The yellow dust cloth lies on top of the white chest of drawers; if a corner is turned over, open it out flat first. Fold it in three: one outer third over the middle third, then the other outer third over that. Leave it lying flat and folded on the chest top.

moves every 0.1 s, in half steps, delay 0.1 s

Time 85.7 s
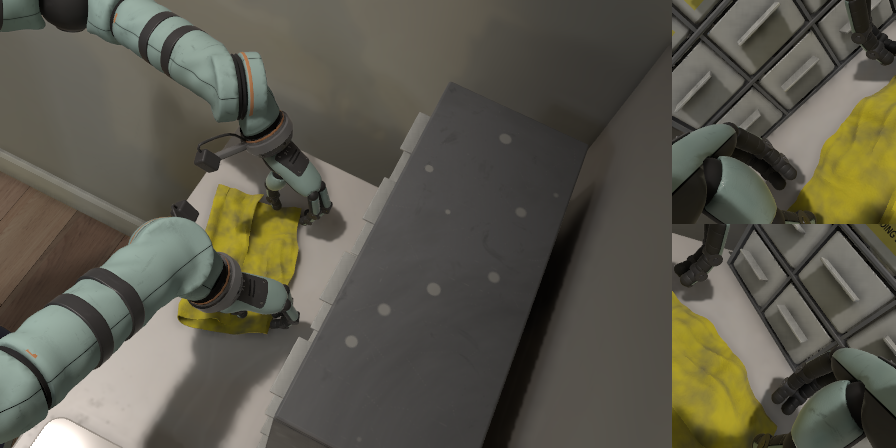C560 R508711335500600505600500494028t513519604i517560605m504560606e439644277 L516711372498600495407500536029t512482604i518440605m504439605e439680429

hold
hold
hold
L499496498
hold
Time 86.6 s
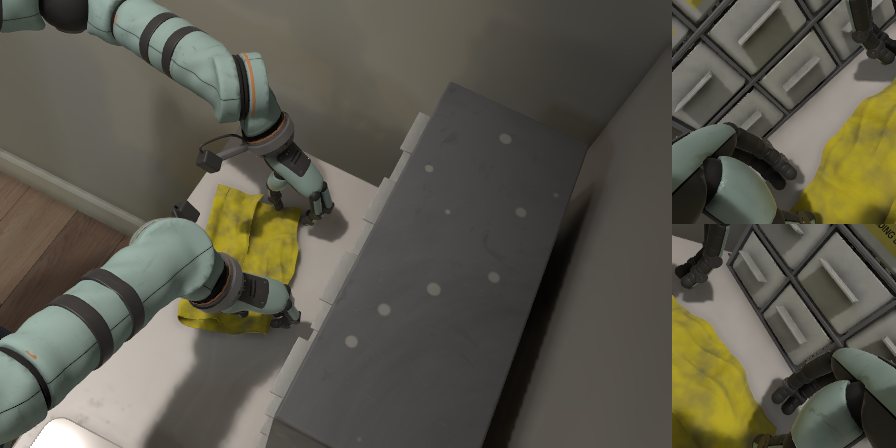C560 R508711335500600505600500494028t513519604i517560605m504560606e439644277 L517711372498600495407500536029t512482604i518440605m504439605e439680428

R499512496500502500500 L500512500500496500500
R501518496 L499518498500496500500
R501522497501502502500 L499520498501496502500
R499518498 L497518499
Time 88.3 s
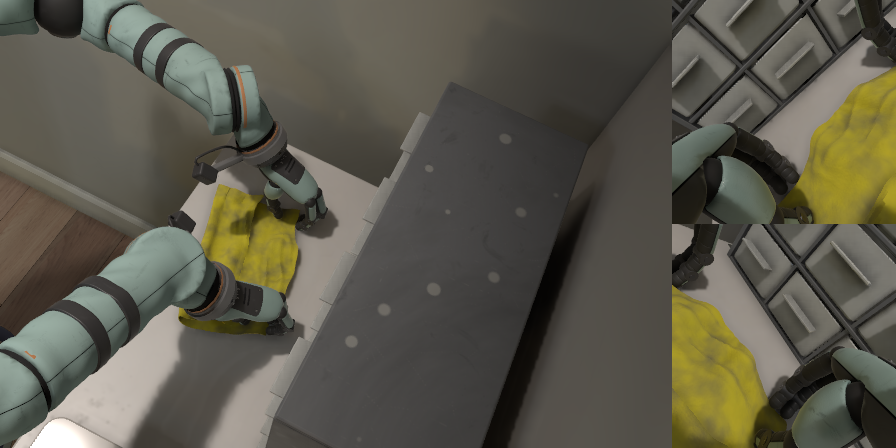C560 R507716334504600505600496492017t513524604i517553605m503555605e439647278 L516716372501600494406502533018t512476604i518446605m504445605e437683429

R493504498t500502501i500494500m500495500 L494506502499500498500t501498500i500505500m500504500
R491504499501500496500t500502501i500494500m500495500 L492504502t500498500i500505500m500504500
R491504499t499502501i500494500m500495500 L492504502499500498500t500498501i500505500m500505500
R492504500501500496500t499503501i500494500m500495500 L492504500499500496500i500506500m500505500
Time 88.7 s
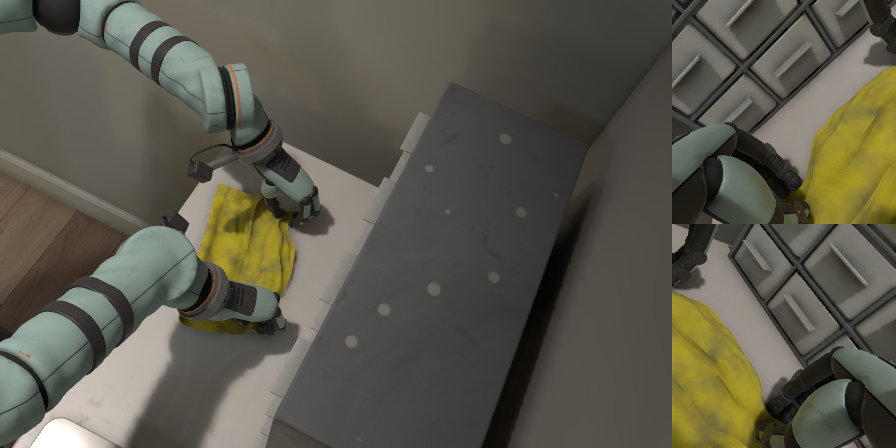C560 R505716334507600505599494492005t513530604i518547606m503549606e439646277 L515716373502600494406504533009t513472603i518451606m504450605e436684431

R494504500498500494500t500502501i500494499m500494500 L492504500499500496500t500499501i500506500m500505500
R493506498499500496500t500503500i500493498m500494499 Lt500498501i500506500m500505500
R495506497499500496500t500504500i500494498m500494499 L496504501499500498500t500498501i500507499m500505500
Rt500504500i500498499m500494499 Lt500498501i500507498m500505500
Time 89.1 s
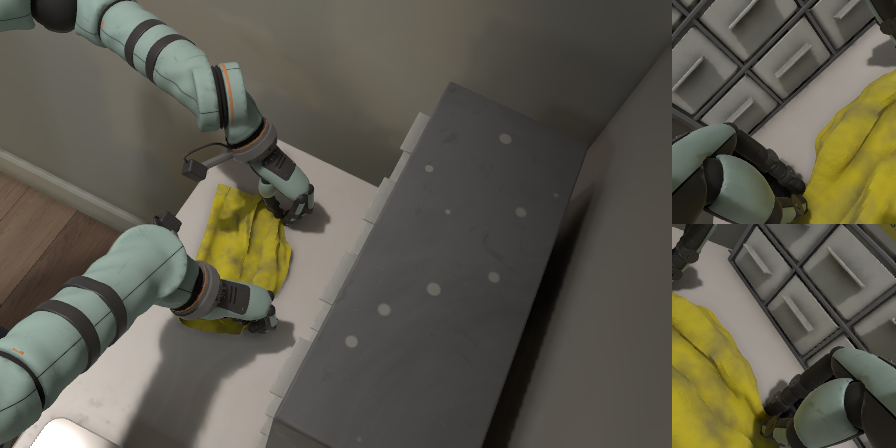C560 R505716334510599505599490492000t513533604i518544606m503543606e439645276 L514716373504600493406506533000t513468604i518457606m503456606e435684432

Rt500503499i499495499m500498499 Lt500497500m500506499
Rt501510496i499490496m501496497 Lt500496500m500506499
R499504498t501516493i498485494m501493496 Li499503499
R497496499t501517493i498485494 L497498499499500498500t501492498i499505498m500504498
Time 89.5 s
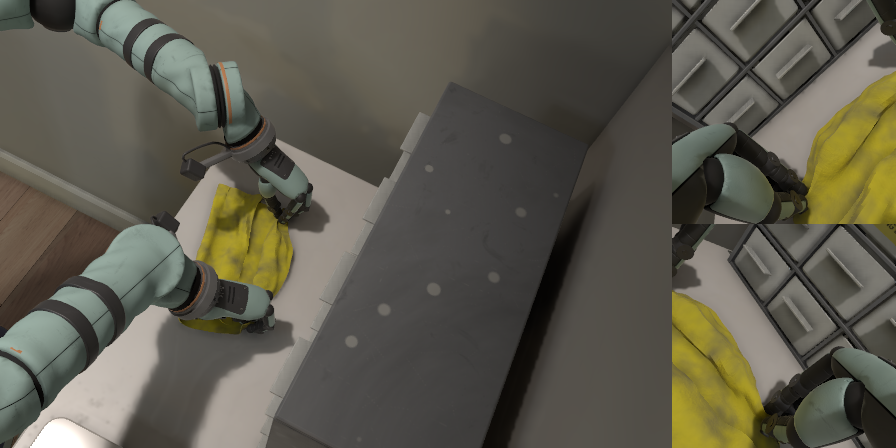C560 R504716334510599504599490492000t513534604i519543606m503542605e439645277 L514716373505600493406507533000t513467605i518460605m503459606e435684432

R495486497 L494488502498500494500t501486495i498509496m501506497
R491478499501500496500 L490478503497500490500t502481492i498512494m501508495
R487472498501500489500 L486472502496500489500m501508496
R482474497500500487500 L484474503496500487500
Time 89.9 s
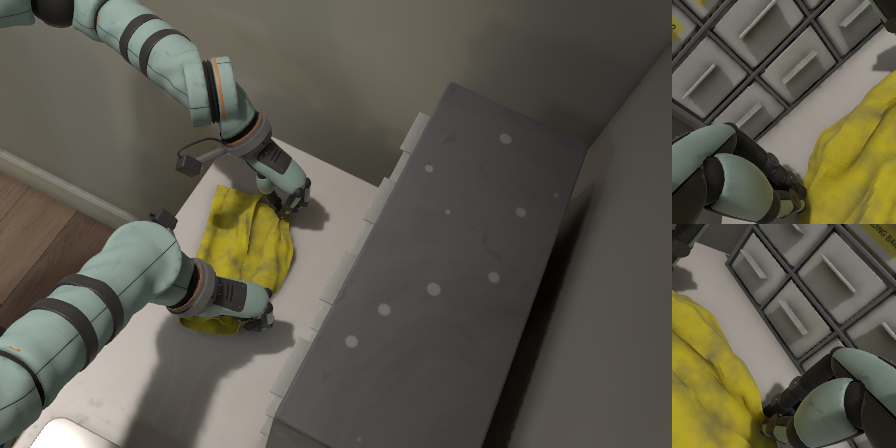C560 R504713334514599505599487492000t513533605i518543606m503541605e439641275 L513713374510599491406513533000t511465605i517461604m502459606e432684436

R482480497498500488500 L484480503496500489500
R489486499499500490500 L489486504498500492500i499511495
R493492498 L492490502498500494500
R495494497499500498500 L496496499499500496500
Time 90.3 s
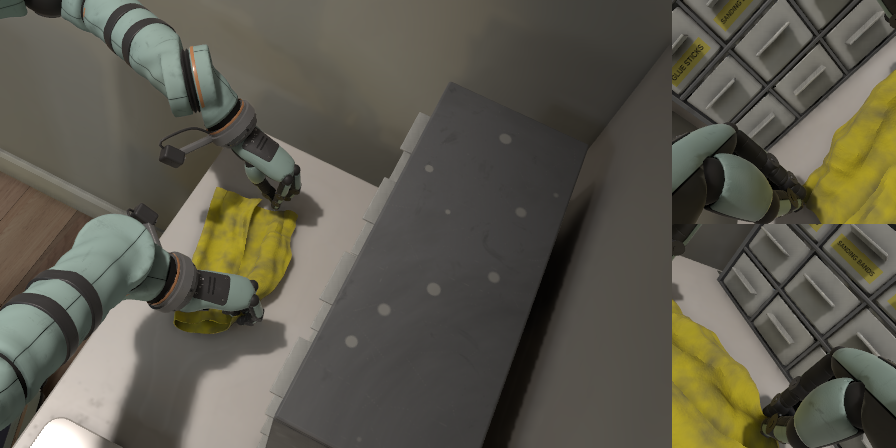C560 R501710334521598504598480492000t513533605i518543606m503541605e438638274 L511710375518598489408520532000t510464604i517462604m503461605e429685439

Lt503497499i500499500m501499499
hold
Lt503494499i500501500
Lt503488496i500505498m501503498
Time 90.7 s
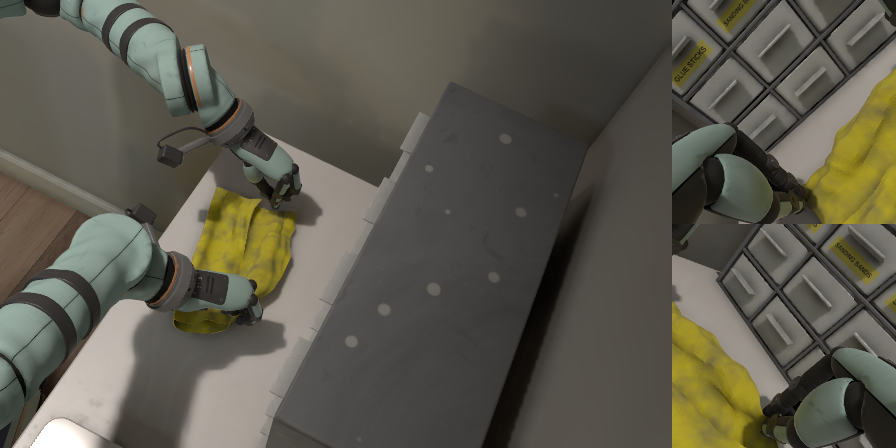C560 R501710334521598504598479492000t513533605i518543606m503541605e438638274 L511710375518598489408521533000t511465605i517460605m503459605e429685439

L497496499t503493498i500502499m500501499
R497498499 Lt502498499i501499500m500500499
Li501500500
Lt501497499i500501500m500501500
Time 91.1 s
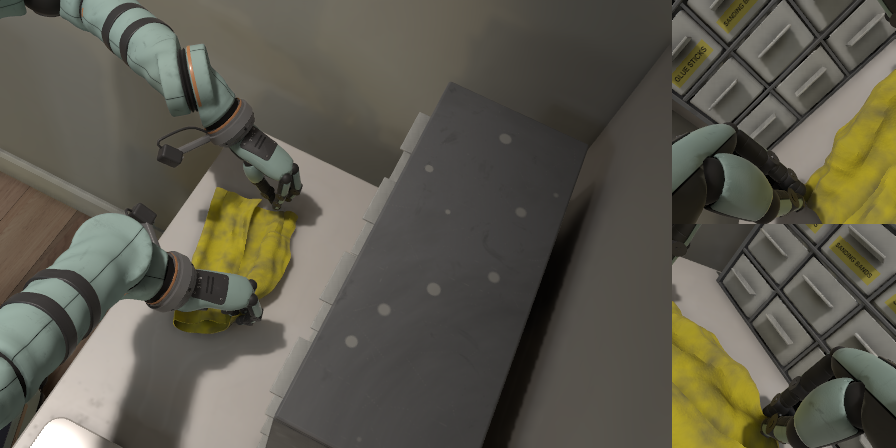C560 R501710334521598504598479492000t513533605i518543606m503541605e438638274 L511710375518598489408521533000t512464604i519458605m504458605e429685439

Lm500501500
L501498496501502504500t501503500i500497501m500496501
L503500491502502508500t501513500i501488501m500487500
L508500487506504511500t501519500i501482500m500484500
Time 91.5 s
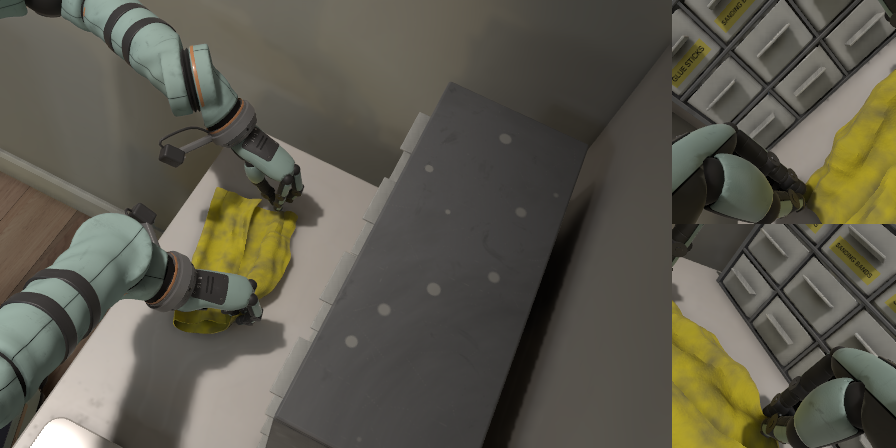C560 R501710334521598504598479492000t513533605i518543606m503541605e438638274 L511710374515598489408518534001t512468604i519455606m503454606e431684438

L514502485509506514500t500517500i500483500m500489499
L515502483509506514500t500510500i499489499m500490500
L512502484507506515500t500504500m500494500
L507500487506504511500
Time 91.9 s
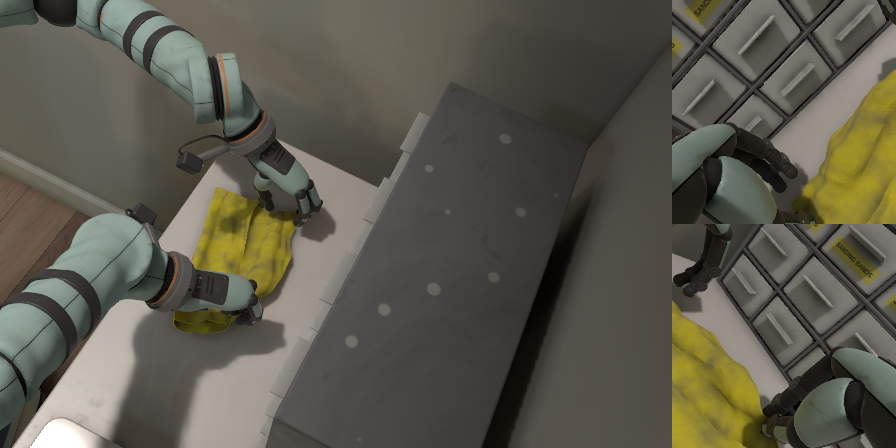C560 R501710334521598504598479492000t513533605i518543606m503541605e438638274 L514711371504600494408505539032t512483604i518438606m503439605e437681431

L504498492504502507500
L501496496
hold
hold
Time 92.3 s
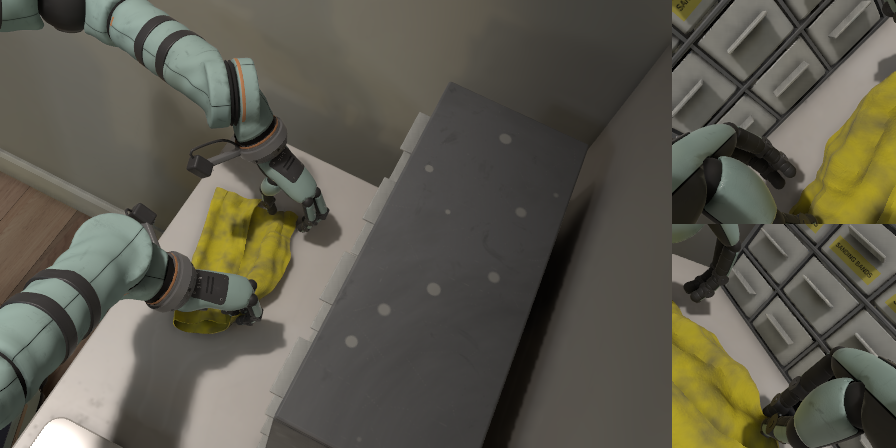C560 R501710334521598504598479492000t513533605i518543606m503541605e438638274 L515712370500600496408502539033t512484604i518438605m503438605e438681429

L497500499500498500500
L496502499500494500500
L494504500501490502500
L492506500503488501500
L491512499502490499500
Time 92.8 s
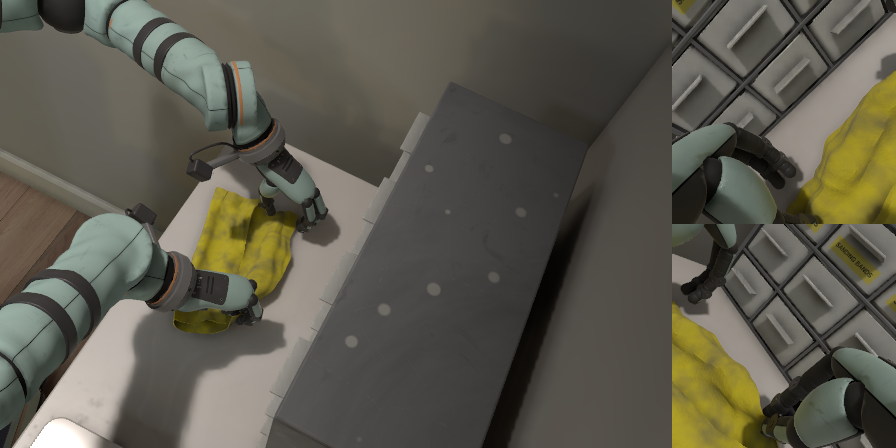C560 R501710334521598504598479492000t513533605i518543606m503541605e438638274 L515713370499600496406501534033t512484604i518438605m503438605e438681429

L493516498500492500500
L496514499499496498500
L496512499
hold
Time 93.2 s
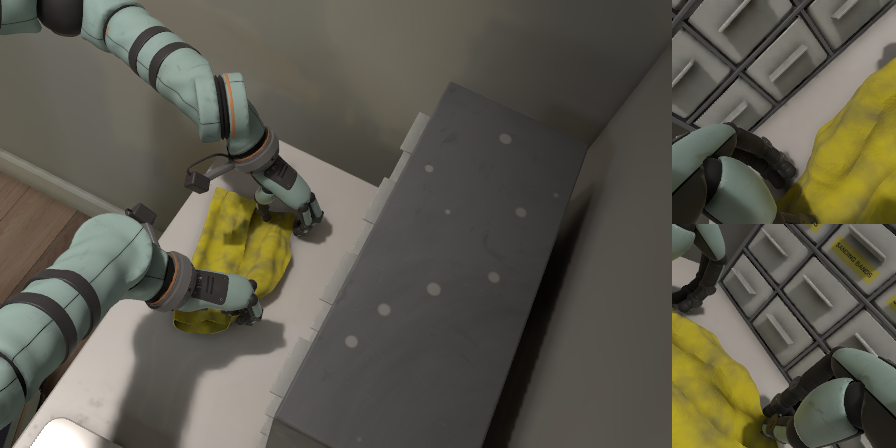C560 R501710334521598504598479492000t513533605i518543606m503541605e438638274 L514716370501600497405502530033t512484604i518438605m503438605e437683429

hold
L500506500t501501501
hold
hold
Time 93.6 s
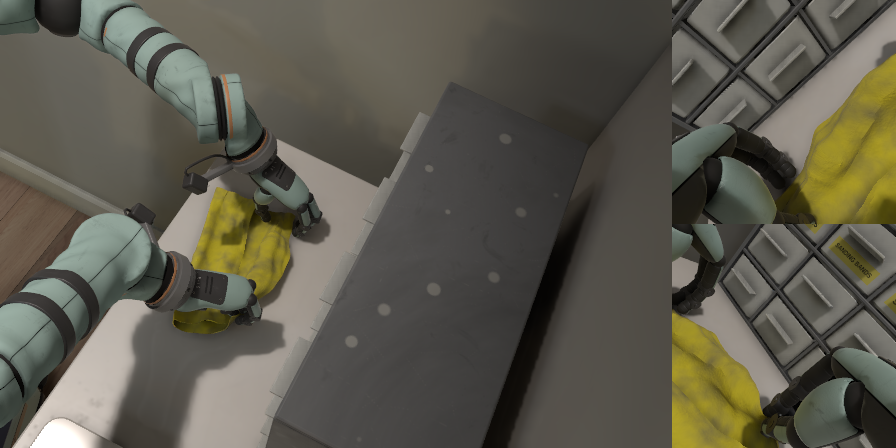C560 R501710334521598504598479492000t513533605i518543606m503541605e438638274 L514716370500600497405501530033t512483604i518438605m503438605e437683429

L497506499501500502500t501498500i499503500m500503500
L497506499501500504500t501495500i499505500m500505500
L496506501i500506500m500505500
L492506502i500506500m500505500
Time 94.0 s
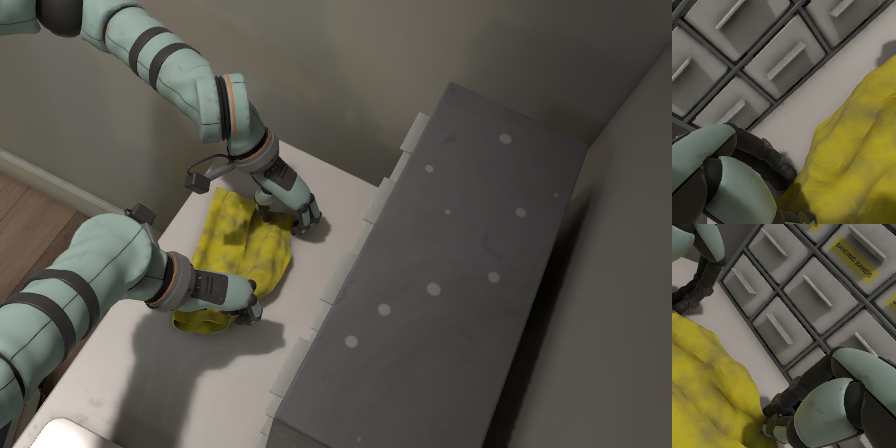C560 R501710334521598504598479492000t513533605i518543606m503541605e438638274 L513716370498600497405499530027t512481604i518441606m503441605e438682429

L492506500t500496500i500506500m500505500
L492506500t500496500i500506500m500505500
L490506501t500496500i500507499m500505500
L490506501500500500500t500496500i500509499m500505500
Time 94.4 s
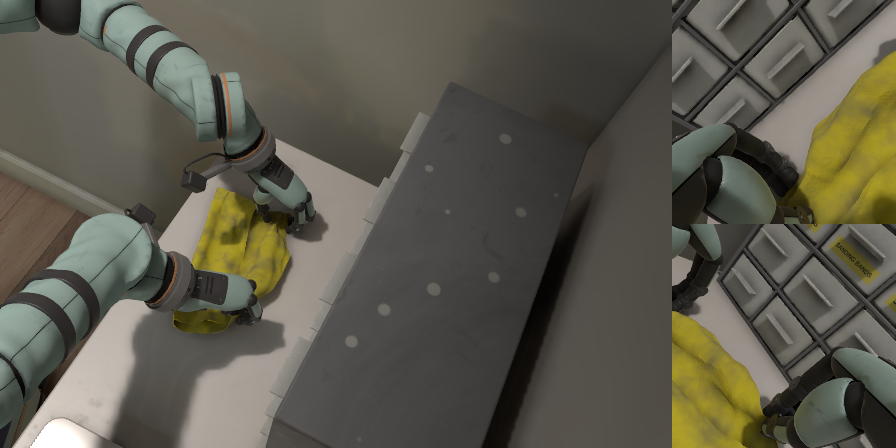C560 R501710334521598504598479492000t513533605i518543606m503541605e438638274 L512716371499600497405500530018t512476604i518445606m503447605e437683430

L490506503t500496500m500505500
L492506502t501497500i500506500m500505500
L494506500t500497500i500505500m500505500
L494506500i500506500m500505500
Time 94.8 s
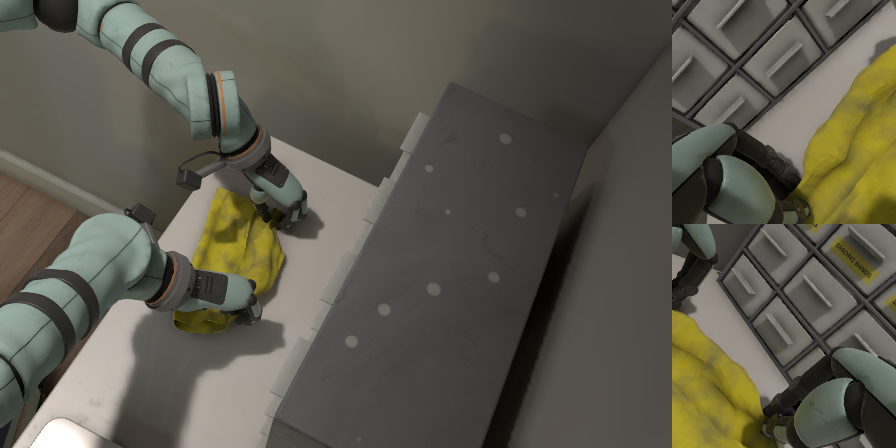C560 R501710334521598504598479492000t513533605i518543606m503541605e438638274 L511716371499600497404500530005t513471604i518453606m503454605e436683431

Lt500497500i500507499m500505500
L494506500t500496500i500508498m500505500
Lt500496500i500507498m500505500
L498504501500500500500t500496500m500505500
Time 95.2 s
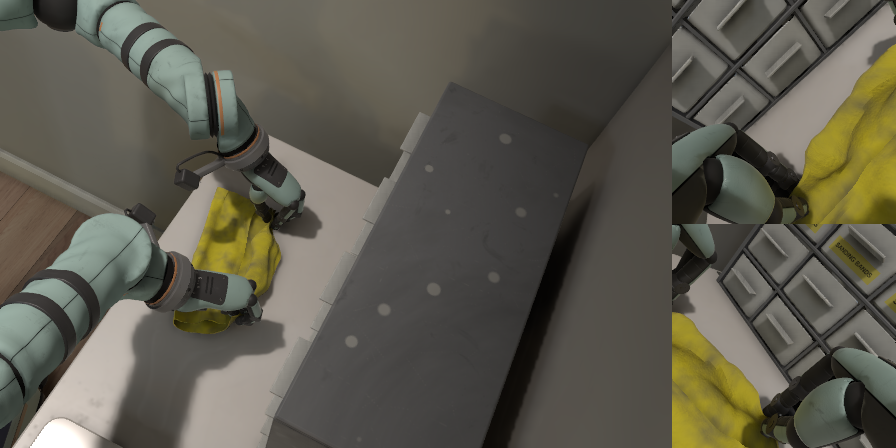C560 R501710334521598504598479492000t513533605i518543606m503541605e438638274 L511716371499600497405500530000t512470605i518457606m503458606e436683431

L496496501499500496500t501496499i499506498m500502499
L492486502498500492500t501489497i498509497m501504498
L488476502496500487500t502484494i498512494m501506496
L484474501495500485500i498512495
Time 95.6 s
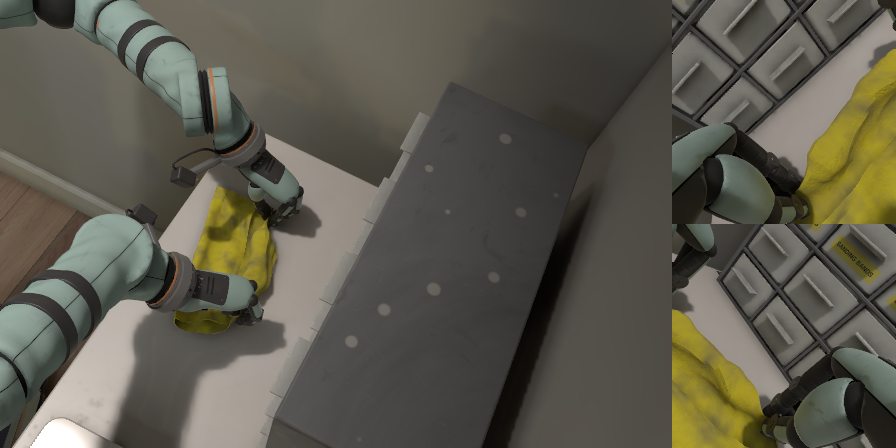C560 R501710334521598504598479492000t513533605i518543606m503541605e438638274 L510714371505600495405507530000t512470605i517459605m504458606e434683434

L485478500496500489500t502484494
L489484499498500492500
L494492500498500494500
hold
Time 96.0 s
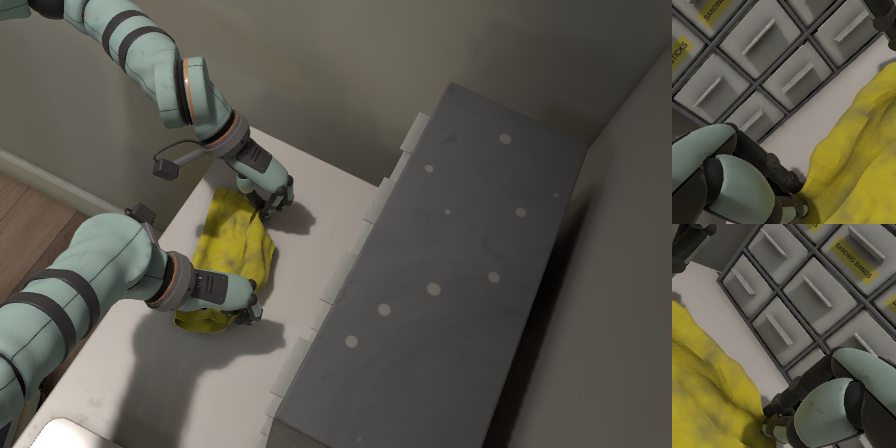C560 R501710334521598504598479492000t513533605i518543606m503541605e438638274 L508711372512599493405514529000t512470605i519461605m504459606e432683437

hold
hold
R491498499501500496500 L494496500499502496500
R487498500500500492500 L490496501496502489500
R485496500498500488500 L486496502495502483500
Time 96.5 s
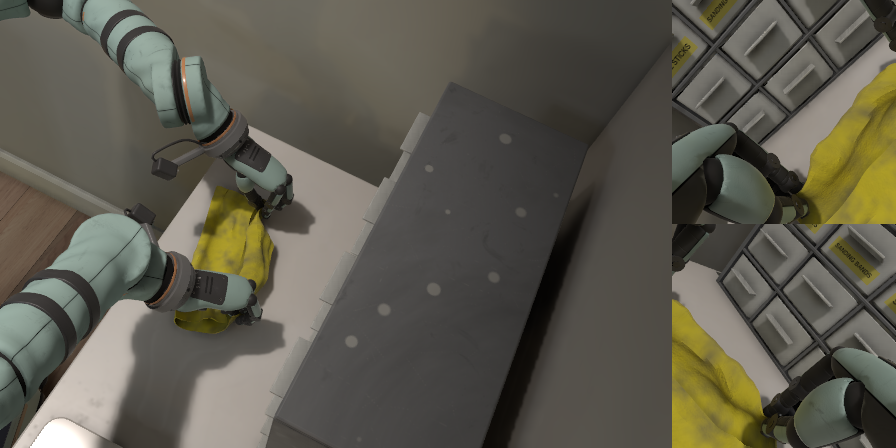C560 R500710334523597504597477492000t513533605i518543606m503541605e438637274 L508711372515599491406517530000t512470605i519461605m504459606e430684438

R482496502500500485500 L485496505494504481500
R480498502499500484500 L483498505493504479500
R477500501499500484500e497490518 L483500505493502479500
R473506502500500485500e496486526 L481504506493502479500
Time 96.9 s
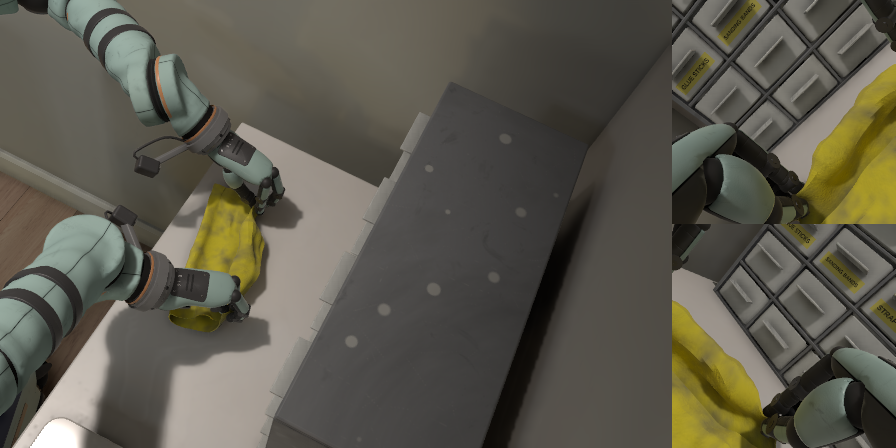C560 R497710335534594503594466493000t513533605i518543606m503541605e437635277 L505711373529595486410532531000t512470605i519461605m504459605e423689443

R471514503498500486500e494484546 L477508507493502479500
R473514502498500488500e491482551 L479510507495500483500
R479508500500500492500e489482545 L485506505496500489500
R489504497e494492527 L490502501498500494500
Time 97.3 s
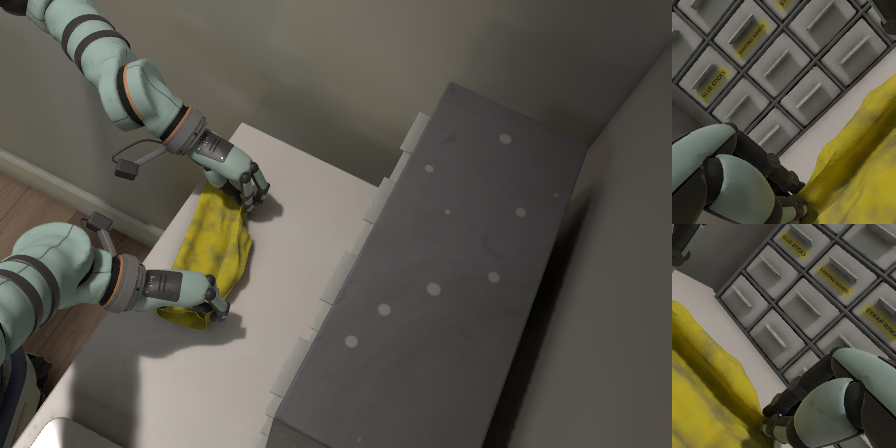C560 R492713336544590503590457493000t513533605i518543606m503541605e435630287 L501713375543589482416546530000t512470605i519461605m504459605e415694446

L496500499
hold
hold
R497496499m501495497
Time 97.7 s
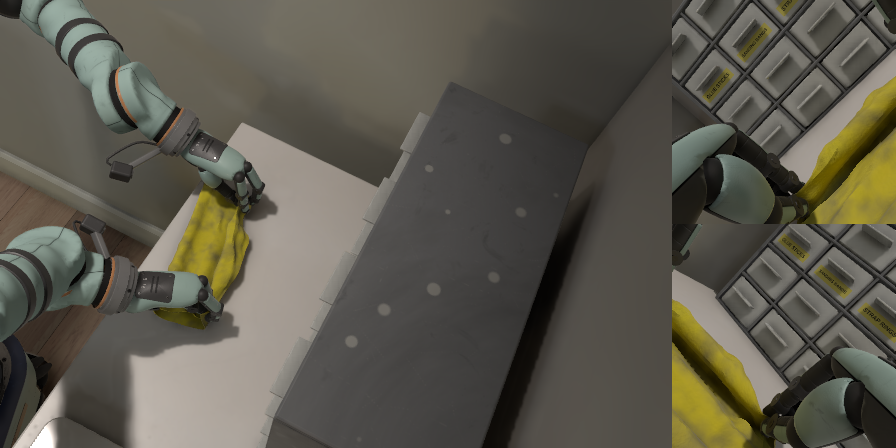C560 R491713336544590503590457493000t513533605i518543606m503541605e435630288 L501713375543588481417547529000t512470605i519461605m504459605e415695446

R496494501499502504500t501507497i500496498m500503499
R496492501500502508500t500489500i500514501m500517501
R497488499502500512500t500476500i500523500m500526501
R497482499501498516500t500474500i499529499m500525500
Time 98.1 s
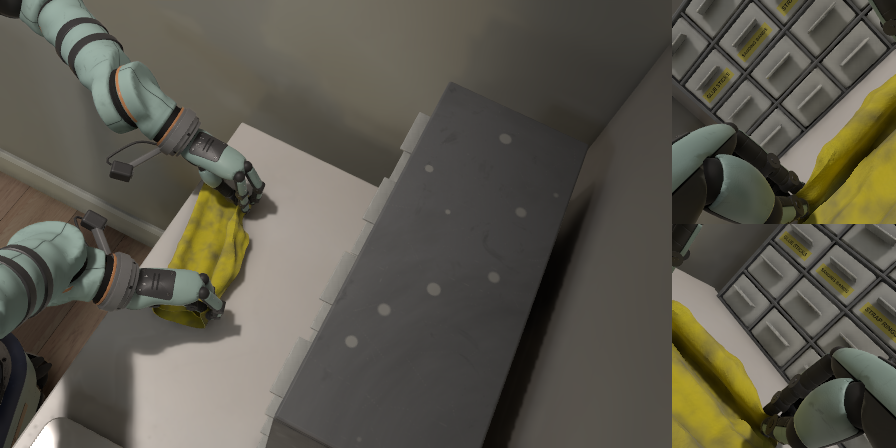C560 R491713336540592502592460493007t513530604i518549606m503550606e435629286 L501713375543588481417547529000t512470605i519461605m504459605e415695446

R499478498500500521500t500483500i500518499
R501480497502500518500i500507499
R504482499503500516500
R506480500502500518500
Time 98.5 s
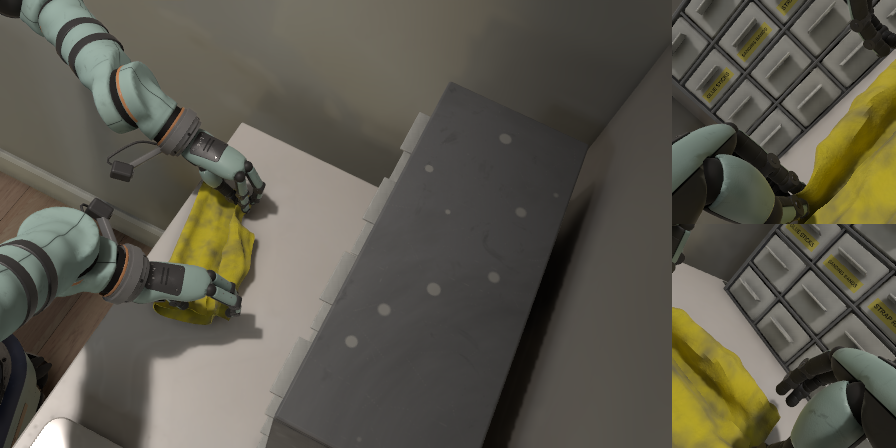C560 R491709336525597503597475492050t513508605i518570605m503571605e434626282 L501713375543588481417547529000t512470605i519461605m504459605e415695446

R509480501501500523500
R510484505501500525500
R511490507503500524500 L497496499
R511494507503500524500
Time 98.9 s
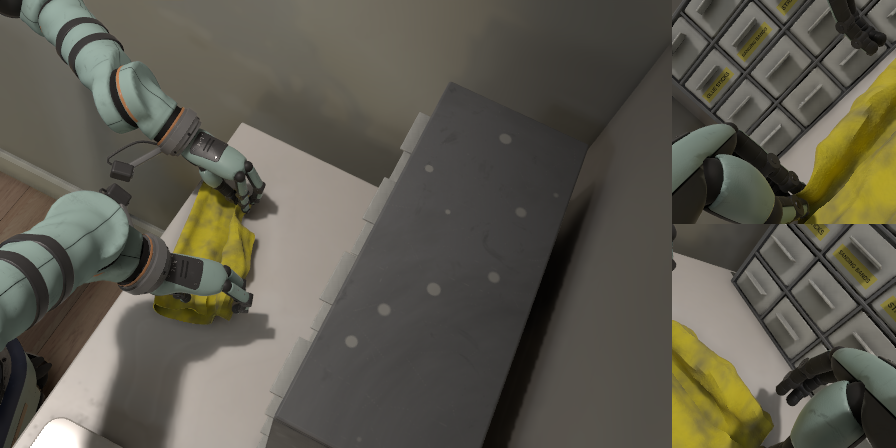C560 R493706337509599504599491492050t513508605i518570605m503571605e435627280 L501713375543588481417547529000t512470605i519461605m504459605e415695446

R511496507503500524500
R508496506502500518500
R504496505502498512500
hold
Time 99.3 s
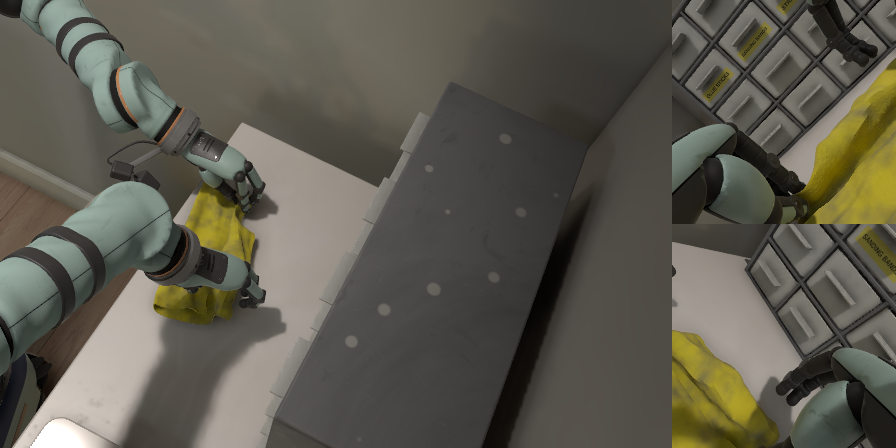C560 R495706340492600506599508493050t513508605i518570605m503571605e436630281 L501713375543588481417547529000t512470605i519461605m504459605e415695446

R497496499501500502500
hold
hold
hold
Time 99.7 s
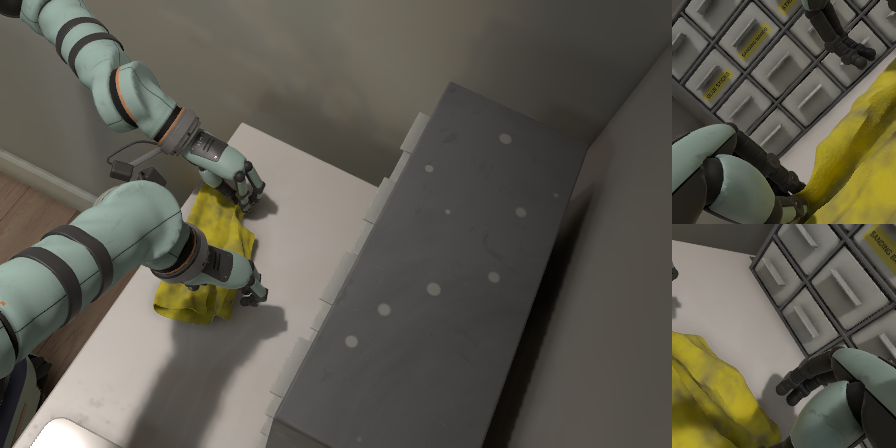C560 R495706340491599506599509493050t513508605i518570605m503571605e436631281 L501713375543588481417547529000t512470605i519461605m504459605e415695446

R495500497499502496500t500497500i500503500m500502500
R489502497498504494500t500492500i500509500m500508500
R482506497496506493500t500489500i500511500m500511500
R480508498495508491500
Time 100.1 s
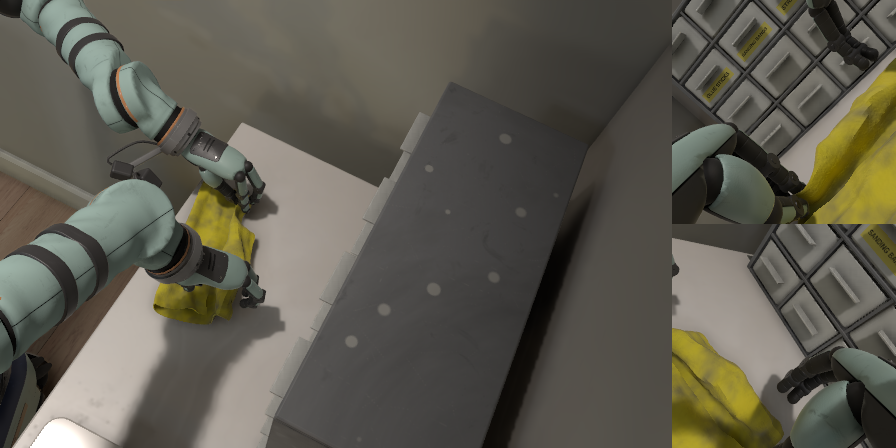C560 R493707339495600505599505490064t513501605i518578605m503578605e435629282 L501713375543588481417547529000t512470605i519461605m504459605e415695446

R482514497495508491500i500504500
R485520498495506491500
R489528499498502492500
R494530500
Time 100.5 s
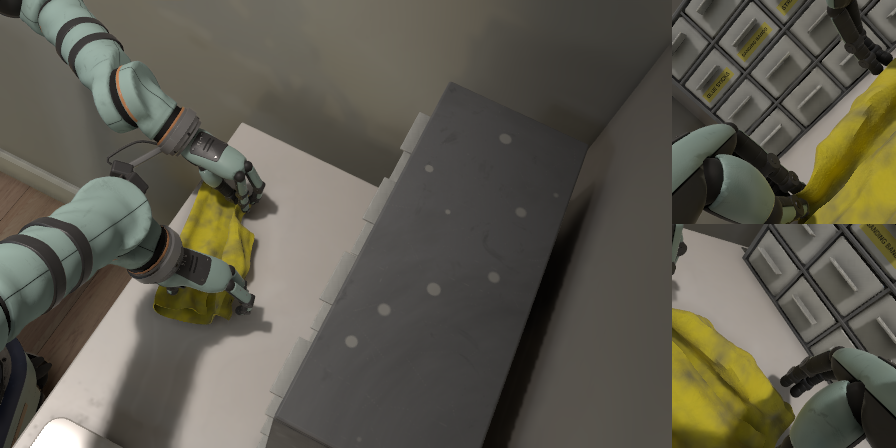C560 R491713340502600502599498486073t513496605i518582605m503582605e435630286 L501713375543588481417547529000t512470605i519461605m504459605e415695446

R495524497499500498500
R497516497
R497506499
hold
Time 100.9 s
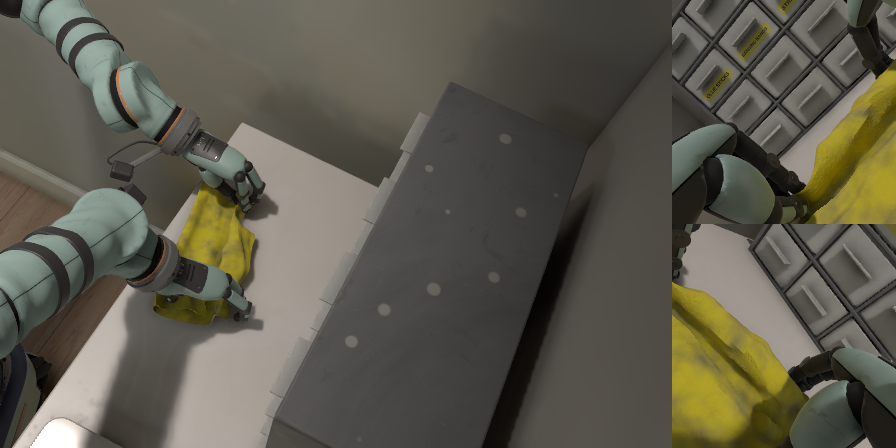C560 R491716339502600501599498485073t513496605i518582605m503582605e436632286 L501713375543588481417547529000t512470605i519461605m504459605e415695446

R497500499
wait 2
R496500499t500503500i500497500m500497500
R494500500t500508500i500492500m500491500
R494500500499498498500t500512500i500488500m500488500
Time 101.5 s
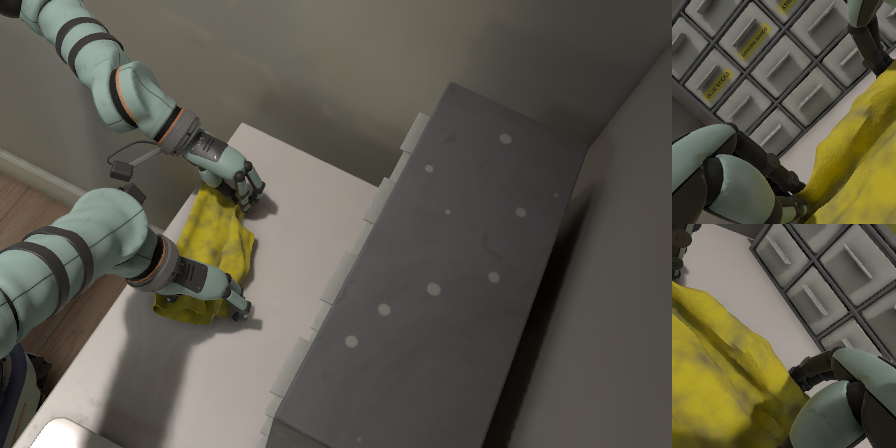C560 R490716340502600501599498486064t512499604i518577605m503576605e436632286 L501713375543588481417547529000t512470605i519461605m504459605e415695446

R494500500499496498500t500512500i500489500m500488500
R494500500t500512500i500489500m500488500
R492500500501498497500t500512500i500488500m500488500
R492500500501496496500t501512500i500488500m500488500
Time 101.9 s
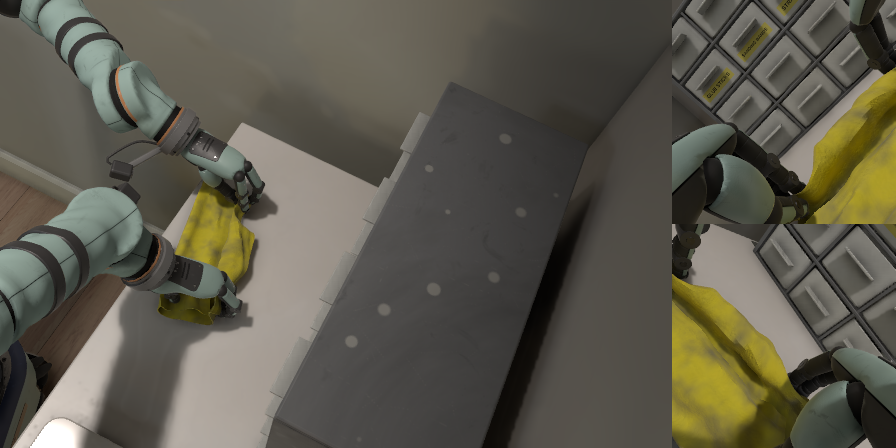C560 R489716340503600502599498488042t512509604i518564606m503563605e436631286 L501713375543588481417547529000t512470605i519461605m504459605e415695446

R491500499500496494500t501512500i500489500
R491500499499498490500t501511500i500494500m500495500
R492498500498498488500t500511500i500496500m500496500
R490498501498498482500t501504499i500494498m500497499
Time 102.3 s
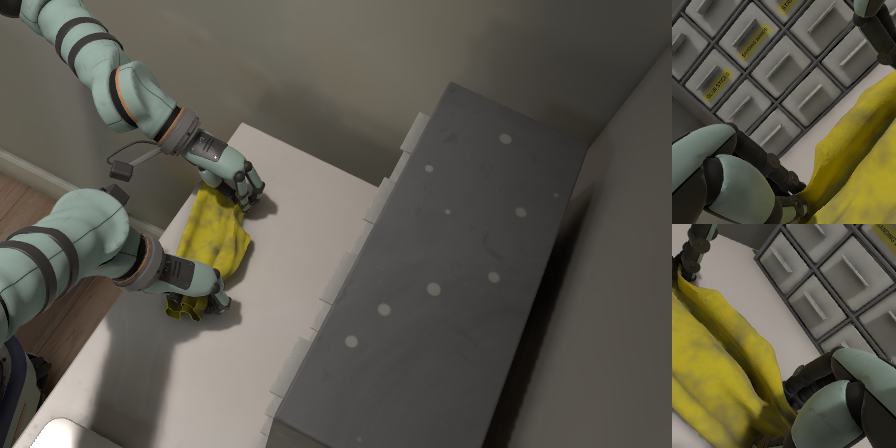C560 R487716340510599501599490490019t512522604i518554606m503554605e435630287 L501713375543588481417547529000t512470605i519461605m504459605e415695446

R487496500497498478500t502515496i499486496m500492498
R487496500497498476500t503523491i499480493m501489496
R487494500499498475500
R487494500500498481500t501513495i499490496m500494498
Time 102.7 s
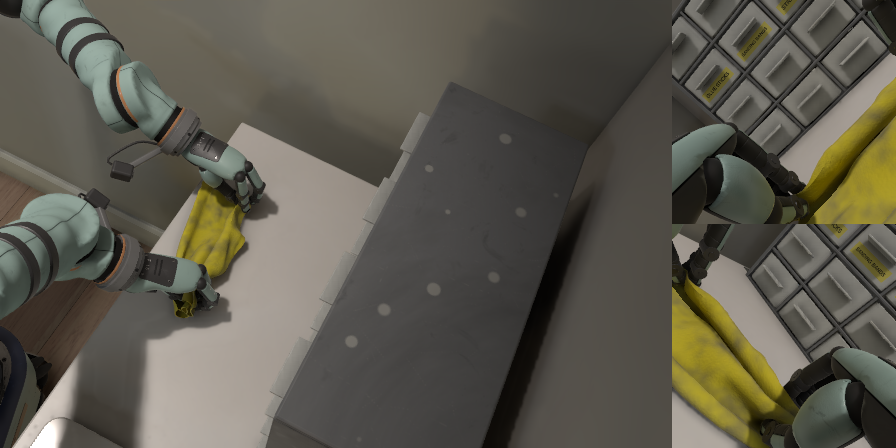C560 R486715341526597500596474492000t514531602i519543603m504546603e434628291 L501713375543588481417547529000t512470605i519461605m504459605e415695446

R489496499500498487500t500507498i498494498m500497500
R489498499500500492500t500504499i498496499m500498501
R491500499498500492500t500502500i499496500m500499501
R491500499498500492500t500500501i500497500
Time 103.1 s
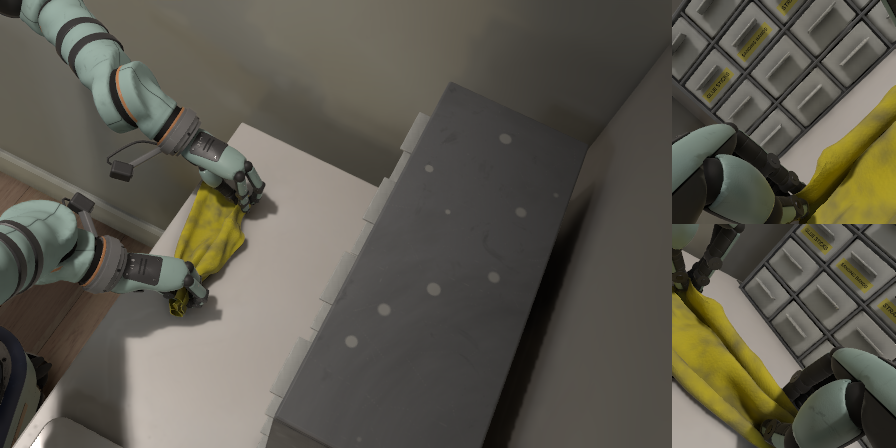C560 R484715341533594499594467493001t513530603i517543604m504545604e433627294 L501713375543588481417547529000t512470605i519461605m504459605e415695446

R489498499500500492500t500500501i500498500
R491498499500500492500t500500501
R493500498500500492500t500499500m500499500e504514505
Rt500499500i500498500
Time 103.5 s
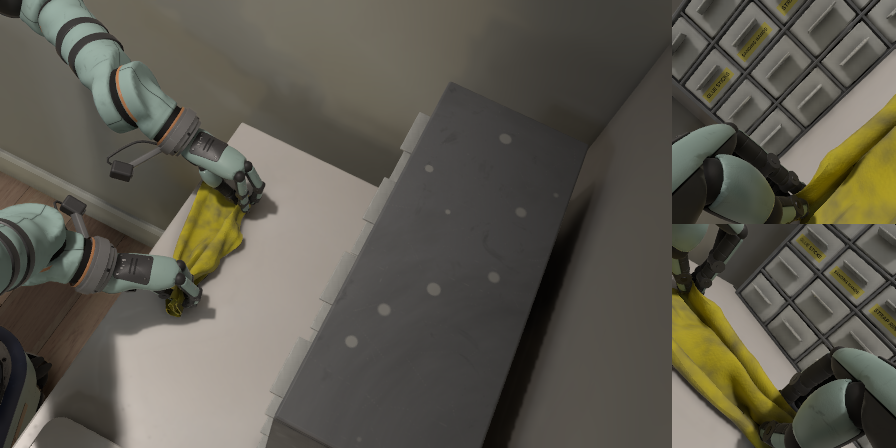C560 R483715341539592499592461493001t513530604i518543605m504545604e432628296 L501713375543588481417547529000t512470605i519461605m504459605e415695446

R497500497499500498500
R497498497t500498501i500498500
hold
Rm500499501
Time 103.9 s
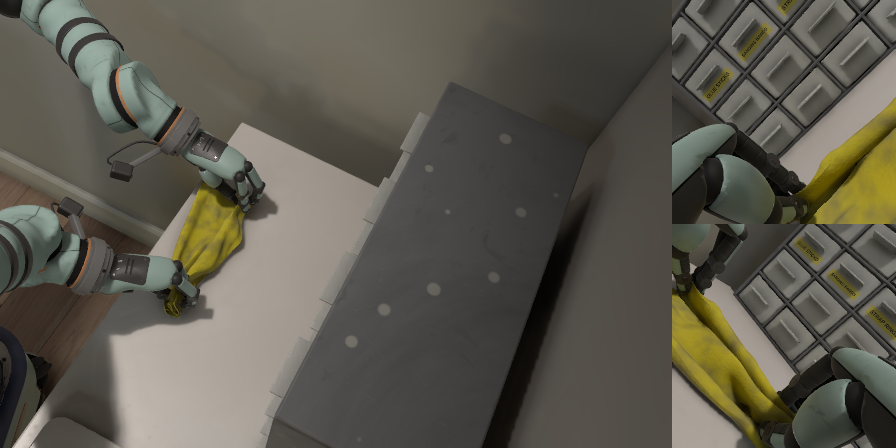C560 R483715341540592499591460493002t513529604i518543606m504544605e432628296 L501713375543588481417547529000t512470605i519461605m504459605e415695446

hold
R499500498501500504500t499494501i500505501m500506501
R500500500500500506500t499486501i500515501m500515501
R500500500501500510500t499480501i500524500m500523500
R501500497502500512500t500479501i500520499m500517500
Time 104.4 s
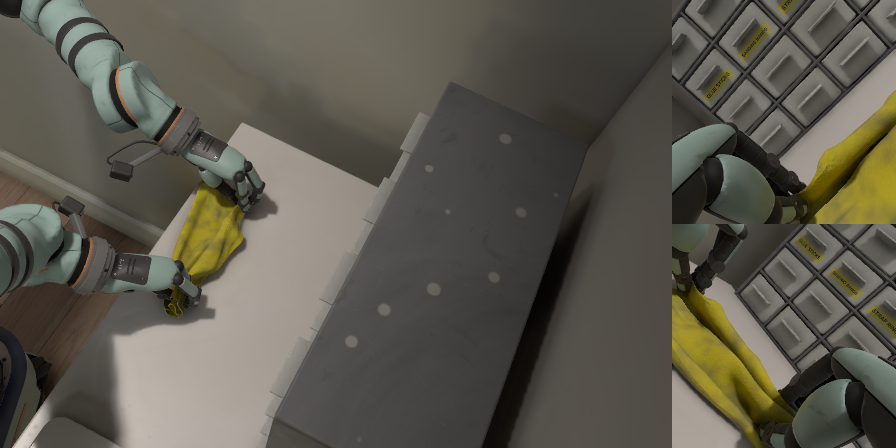C560 R483715341537593499593463493013t513527604i518552607m503554606e433628294 L501713375543588481417547529000t512470605i519461605m504459605e415695446

R503502497500500515500t500479500i500513498m500512499
R505502496500500515500t500479500
R508502498502500512500t500479499
R508504498501500510500t499481499
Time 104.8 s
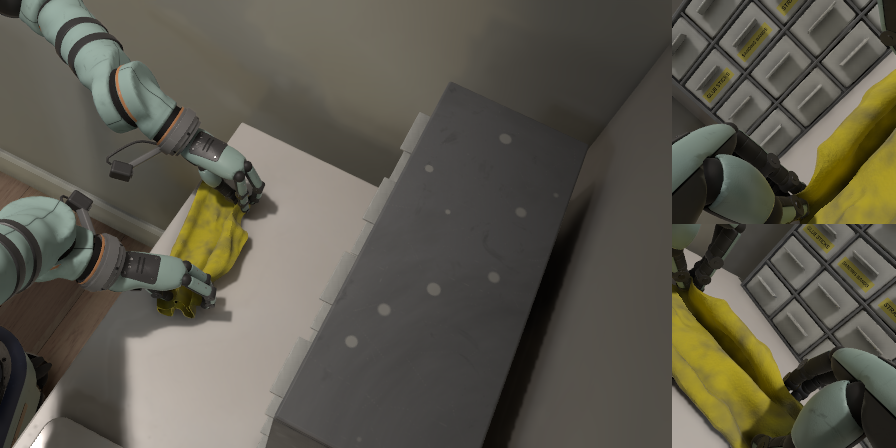C560 R484715341528596500596472492042t513514604i518569605m503569605e434628290 L501713375543588481417547529000t512470605i519461605m504459605e415695446

R506504498501500510500t500483499
R504504499500500508500t500490501i500499501
R506504498500500508500t500505501i500495500m500497499
R506506498500500508500t501518500i499489499m500494499
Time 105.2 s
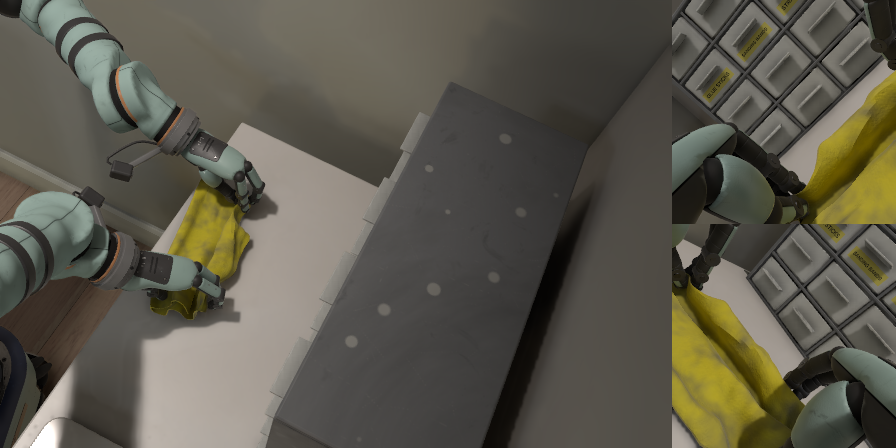C560 R486715341520598500598480492052t513504604i518569605m503569605e434628288 L501713375543588481417547529000t512470605i519461605m504459605e415695446

R507504496502500506500t502529496i499483497m500491498
R508502498501500504500t502525495m500492498
R506500498501500504500t501512498m500492500
Rt500500501i500498501
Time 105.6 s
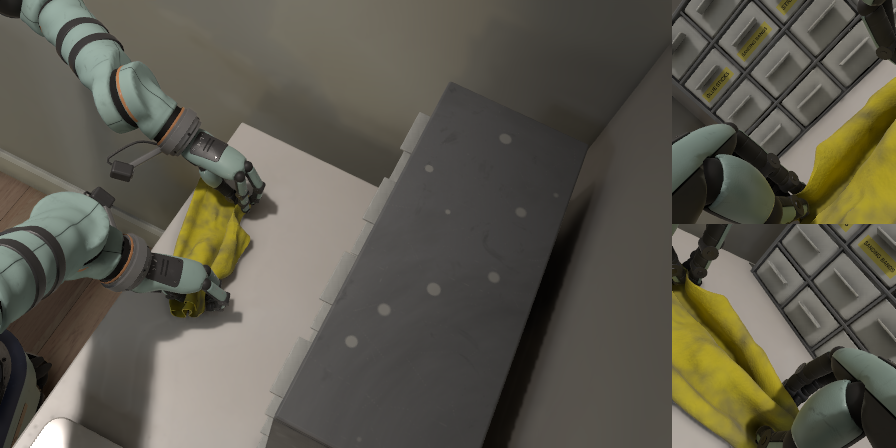C560 R487716341515599501599485492013t514531601i517552603m503560603e435630287 L501713375543588481417547529000t512470605i519461605m504459605e415695446

Rt499495502i500501501
R497496499500500500500t499495502i500500501m500497500
hold
Rt499497501i501500501m500498501
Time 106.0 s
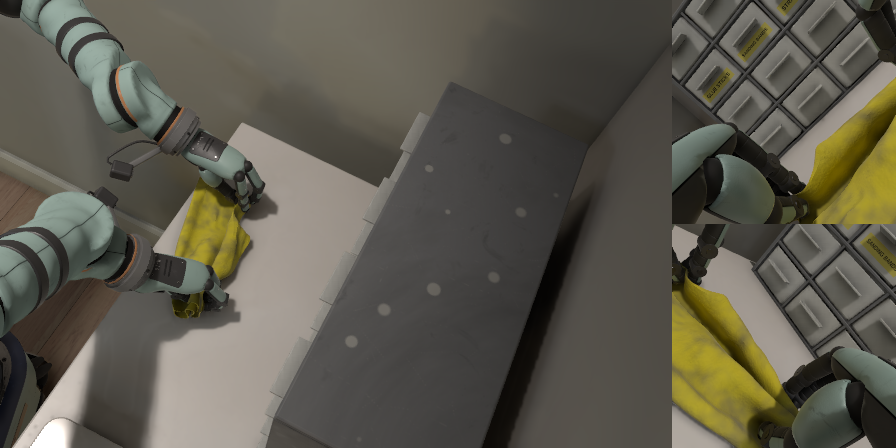C560 R487716340514599501599486492014t514527603i517552604m503555604e435630287 L501713375543588481417547529000t512470605i519461605m504459605e415695446

hold
R499496498t500498501i500501501
R501494497500500506500t500494501i500505501m500504501
R503492497500500513500t500487501i500513501m500512501
R508490498501500516500t500484500i500517500m500516500
